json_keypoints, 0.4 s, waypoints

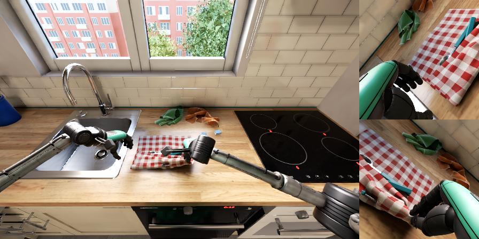R 428 -33 222, 1 4 -100, 100 9 1, 0, tips 15 39 125, 23 49 125, 5 50 125, -13 47 121, -28 49 110. L 460 244 226, -4 -4 -100, -90 43 2, 50, tips 15 -14 124, 21 -79 126, 4 -80 125, -12 -80 122, -28 -82 110. Base. Head 0 39. Camera 90 0 714, 77 0 -64, 0 -100 0
{"right": {"points": [427.7, -37.4, 341.9, 418.4, -33.7, 221.9, 438.3, -32.0, 222.1], "thumb": [14.6, 39.1, 124.7], "index": [23.2, 49.1, 125.3], "middle": [4.5, 49.6, 125.5], "ring": [-12.8, 47.3, 121.2], "little": [-28.0, 49.3, 109.7]}, "left": {"points": [465.2, 248.1, 345.3, 428.5, 258.7, 226.3, 492.1, 228.8, 224.7], "thumb": [15.1, -14.2, 124.2], "index": [21.2, -79.4, 125.6], "middle": [4.0, -79.6, 125.2], "ring": [-12.2, -79.5, 121.5], "little": [-27.8, -82.0, 109.5]}, "base": [0.0, 0.0, 0.000], "head": [0.001, 0.680]}

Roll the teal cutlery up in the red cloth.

{"right": {"points": [419.1, -37.0, 349.9, 408.2, -33.7, 230.0, 428.5, -31.9, 230.0], "thumb": [16.7, 58.3, 117.3], "index": [20.3, 38.5, 121.0], "middle": [4.3, 44.9, 123.0], "ring": [-12.8, 47.6, 121.6], "little": [-27.9, 49.2, 109.7]}, "left": {"points": [465.4, 246.2, 345.6, 428.4, 257.8, 226.7, 492.2, 227.9, 224.8], "thumb": [15.4, -13.4, 124.3], "index": [21.4, -79.8, 125.8], "middle": [4.0, -79.4, 125.1], "ring": [-12.1, -79.6, 121.5], "little": [-27.8, -82.1, 109.5]}, "base": [-0.1, 0.0, 0.000], "head": [0.003, 0.681]}
